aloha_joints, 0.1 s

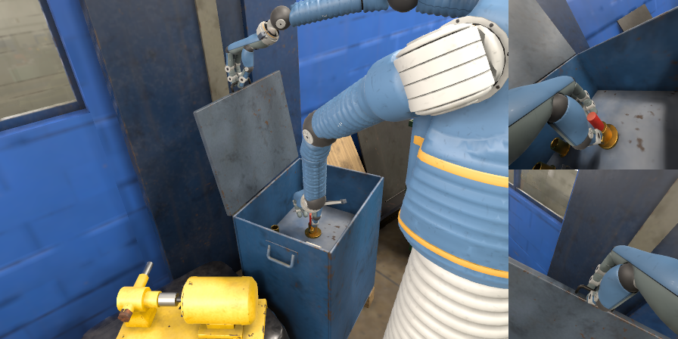R joints 100 0 69 45 90 35 -143, 975 111 1313, 18 17 -97, 92 32 23, 2, tips 25 59 198, 37 86 200, 7 88 197, -21 89 192. L joints 62 -12 8 45 -17 28 -5, 703 -32 676, 14 -15 -98, -89 41 -19, 42, tips 26 -41 198, 37 -109 200, 7 -108 199, -22 -110 194. Torso joints 537. Camera -259 849 1702, 74 -46 -49, -58 -81 -11
[1.089, -0.203, 0.146, 0.779, -0.295, 0.487, -0.079, 0.28, 0.026, -0.041, 0.198, 0.037, -0.109, 0.200, 0.007, -0.108, 0.199, -0.022, -0.110, 0.194, 1.748, 0.001, 1.196, 0.793, 1.562, 0.610, -2.490, 0.01, 0.025, 0.059, 0.198, 0.037, 0.086, 0.200, 0.007, 0.088, 0.197, -0.021, 0.089, 0.192, 0.537]

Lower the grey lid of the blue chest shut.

[1.206, -0.209, 0.147, 0.952, -0.243, 0.546, -0.104, 0.27, 0.026, -0.041, 0.198, 0.037, -0.109, 0.199, 0.007, -0.108, 0.199, -0.022, -0.110, 0.194, 1.758, 0.009, 1.186, 0.815, 1.543, 0.595, -2.464, 0.00, 0.031, 0.095, 0.183, 0.036, 0.067, 0.191, 0.008, 0.084, 0.195, -0.022, 0.089, 0.192, 0.538]
